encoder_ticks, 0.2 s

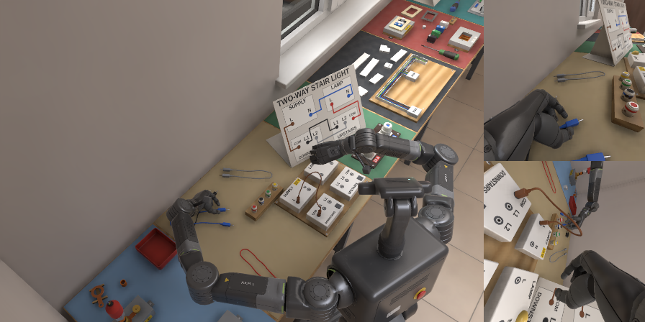R joints 78 55 -57 119 73 -60 -36, 523 -147 142, 64 -6 -76, 9 100 0, 10, tips 15 29 125, 15 65 126, 6 43 74, -10 40 66, -21 39 60. L joints 92 52 -95 65 136 -54 -22, 599 261 25, -26 -49 -83, -88 47 -1, 10, tips 15 -29 124, 15 -64 125, 7 -44 74, -10 -41 66, -22 -39 60. Torso joints 203. Base. Camera -217 588 1379, 55 -30 -78, -51 -86 -3
2937,2670,1402,3406,2878,1368,1634,10,15,29,125,15,65,126,6,43,74,-10,40,66,-21,39,60,3097,2636,965,2792,3600,1435,1801,10,15,-29,124,15,-64,125,7,-44,74,-10,-41,66,-22,-39,60,203,0,0,2048

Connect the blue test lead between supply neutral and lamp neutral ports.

2937,2669,1402,3406,2877,1368,1634,10,15,28,125,15,64,126,6,43,73,-10,40,66,-21,39,60,3083,2637,965,2807,3595,1455,1802,10,15,-29,124,15,-64,125,6,-44,74,-10,-41,66,-22,-39,60,203,0,0,2048
